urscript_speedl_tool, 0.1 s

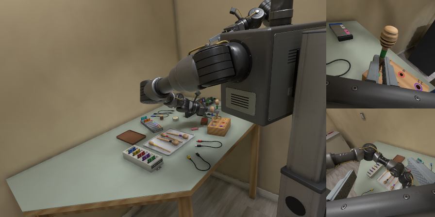R 253 37 999, -93 35 -12, -11 4 99, 110. L 268 442 1086, 95 30 5, 5 0 -100, 8. Base. Camera 543, -4 34 94, 99 11 0

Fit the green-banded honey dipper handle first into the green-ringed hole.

speedl(in_tool([0.000, 0.000, 0.000, 0.00, 0.00, 0.00]), a=5) # right
rq_move(0) # right
speedl(in_tool([-0.013, 0.008, 0.007, 0.00, 0.00, 0.00]), a=5) # left
rq_move(254) # left
set_base([0.000, 0.000, 0.00])
